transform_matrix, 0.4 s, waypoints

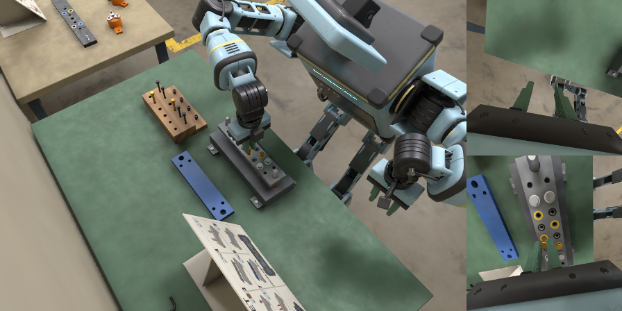R 482 -37 134, 0 0 -100, -99 10 0, 12. L 371 333 173, 0 1 -100, 0 -100 -1, 42. Base. Camera 916 437 1028, -35 -44 -82, -76 65 -3
right matrix: -0.100 -0.995 -0.001 0.482 -0.995 0.100 -0.005 -0.037 0.005 0.000 -1.000 0.134; gripper: 0.012
left matrix: 1.000 -0.003 0.004 0.371 -0.003 -1.000 0.009 0.333 0.004 -0.009 -1.000 0.173; gripper: 0.042
base: 0.000 0.000 0.000

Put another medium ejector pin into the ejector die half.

right matrix: -0.095 -0.996 -0.003 0.480 -0.995 0.095 -0.004 -0.039 0.004 0.003 -1.000 0.110; gripper: 0.000
base: 0.001 0.001 0.000
